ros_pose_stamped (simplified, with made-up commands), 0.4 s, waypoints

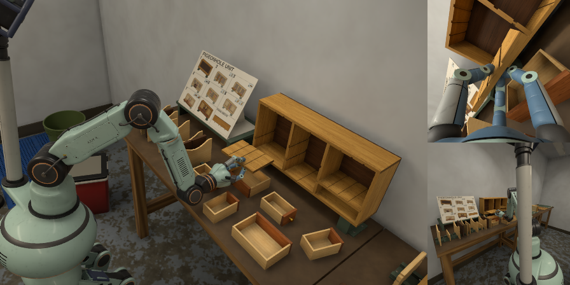R 522 -379 133, 99 -15 8, 8 0 -100, 6, tips 0 -16 147, 5 6 144, -5 7 144. Base. Camera -344 -969 943, 62 54 -57, 68 -73 6
pose: {position: {x: 0.5219, y: -0.3788, z: 0.1326}, orientation: {x: -0.440, y: 0.515, z: -0.554, w: 0.484}}
gripper: {position: 0.0056}
thumb: {thumb_x: 0.0000, thumb_y: -0.0157, thumb_z: 0.1467}
index: {index_x: 0.0054, index_y: 0.0064, index_z: 0.1441}
middle: {middle_x: -0.0050, middle_y: 0.0066, middle_z: 0.1444}
base: {forward: 0.0000, left: 0.0000, turn_left: 0.000}

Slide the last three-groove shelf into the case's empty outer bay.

pose: {position: {x: 0.5434, y: -0.3895, z: 0.1296}, orientation: {x: -0.426, y: 0.529, z: -0.556, w: 0.479}}
gripper: {position: 0.0128}
thumb: {thumb_x: 0.0000, thumb_y: 0.0075, thumb_z: 0.1336}
index: {index_x: -0.0155, index_y: -0.0091, index_z: 0.1270}
middle: {middle_x: 0.0163, middle_y: -0.0091, middle_z: 0.1266}
